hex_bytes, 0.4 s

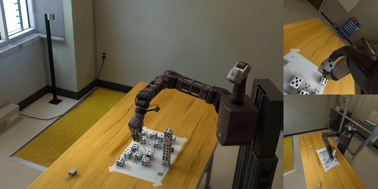R 4 1054 1535, 0 100 0, -43 0 -90, 32, tips 13 15 105, 20 60 105, 6 60 105, -8 35 48, -18 35 43. Base. Camera 1261, 1 47 88, 100 -2 0

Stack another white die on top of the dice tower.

AC56084FC80E8097D5C888008008008008008008008008007F480B802800800800800800800
